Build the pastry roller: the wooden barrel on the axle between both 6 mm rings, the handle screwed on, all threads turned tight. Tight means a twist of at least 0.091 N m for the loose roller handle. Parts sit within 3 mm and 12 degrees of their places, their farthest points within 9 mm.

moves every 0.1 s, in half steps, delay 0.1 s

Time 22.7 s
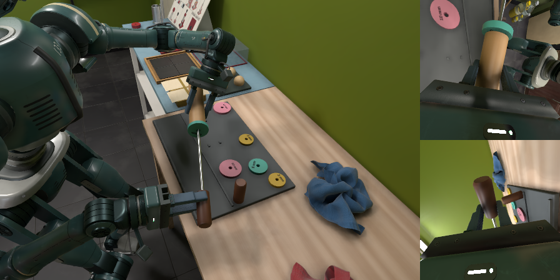C544 R498629336595512528485599507029e380655304 L490627408466584457410458489046e460602484

hold
L502502487
L502502470
L503504448
L504504432
L505506418
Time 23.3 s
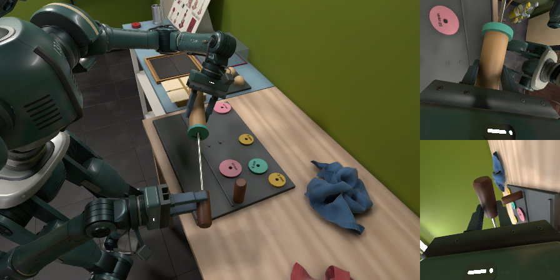C544 R498629336595512528485599507029e380655304 L490628402466584457410458489046e463603480

L506508411
L506508408
L506508408
L506506408
L506508411
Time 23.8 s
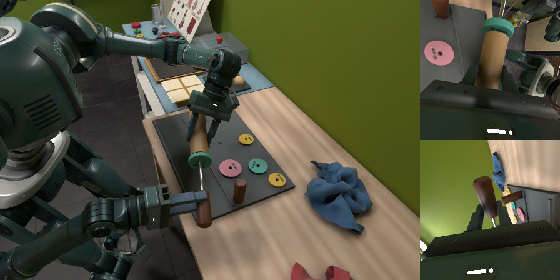C544 R498629336595512528485599508029e380655304 L492630379466584457410458489046e472604462

L505506421
L503506436
L502504453
L501504469
L500502486
